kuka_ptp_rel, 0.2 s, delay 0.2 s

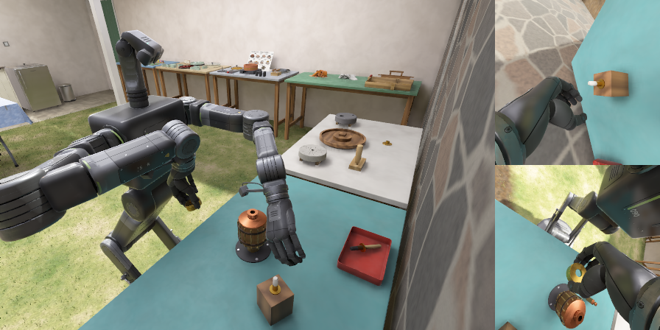R joints 110 53 -94 126 124 -84 -95, 296 -161 232, 36 8 -93, -90 29 -33, 38, tips 15 21 124, 21 72 125, 4 74 125, -12 68 122, -27 71 109. L joints 89 -2 -91 61 77 -44 -28, 597 -159 165, 51 6 -86, -9 100 2, 26, tips 15 -26 125, 21 -68 126, 4 -68 126, -12 -69 122, -28 -70 109. Torso joints 332. Base. Camera 709 -621 688, -39 78 -49, 90 43 -2

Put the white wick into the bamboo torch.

R: PTP_REL {A1 0.00, A2 -0.15, A3 -0.01, A4 -0.07, A5 0.00, A6 0.02, A7 0.07}
R: GRIP(22.1)
L: PTP_REL {A1 -0.92, A2 -1.20, A3 -0.08, A4 -0.50, A5 0.78, A6 0.68, A7 -1.12}
L: GRIP(26.7)
